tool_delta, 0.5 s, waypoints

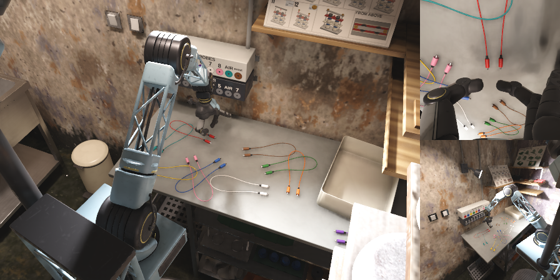R -20 1145 1185, 9 100 -2, 61 -4 79, 24, tips 0 -25 158, 30 123 158, 0 22 160, -30 123 158. Base. Camera 1239, -1 72 70, 100 2 0

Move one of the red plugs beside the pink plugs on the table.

R544490562500510491501t500500501i500502498m500500500r500502498 B500500500
